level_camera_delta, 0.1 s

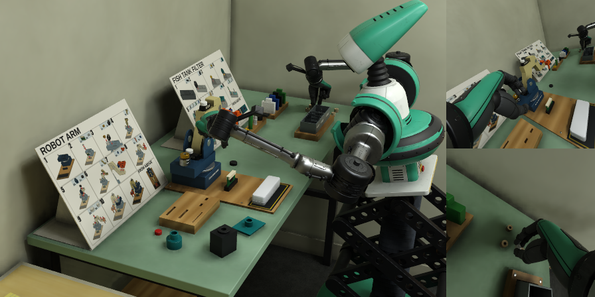R 396 874 2390, 0 100 0, 53 0 85, 6, tips 15 36 125, 24 55 125, 6 58 126, -10 40 58, -21 40 53. L 5 679 1570, 13 85 51, 41 42 -81, 27, tips 14 -26 125, 24 -68 125, 7 -68 126, -10 -40 66, -22 -39 59. Base. Camera 910, 1 41 91, 100 -2 0

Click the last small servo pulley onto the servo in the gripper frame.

R483463474500496500494t500510497i499496499m500494497r500501498l500501499 L500500500500500500501t500500500m500500500r500499500l500500500 B500500500
